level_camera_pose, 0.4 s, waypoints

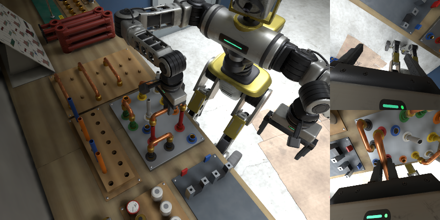R 38 693 515, 0 100 0, -53 0 85, 14. L 357 639 361, 0 100 0, -75 0 66, 110. Base. Camera 1682, 3 81 59, 100 -4 0
R509673379500600500447500585014 L589660340500600500425500566110 B500500500

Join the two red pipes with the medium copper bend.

R509675379500600500447500585000
